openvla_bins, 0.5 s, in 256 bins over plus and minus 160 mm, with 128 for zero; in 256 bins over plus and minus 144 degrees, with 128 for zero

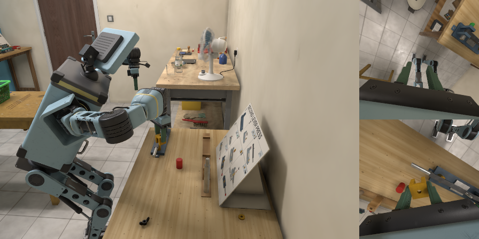R -88 84 1223, 1 91 42, -58 -34 74, 38. L -270 -197 1637, 4 97 25, 17 24 -96, 39. Base. Camera 732, -1 -90 -43

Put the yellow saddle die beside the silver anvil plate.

122 69 220 128 100 115 65 128 128 128 128 128 128 90 128 128 128
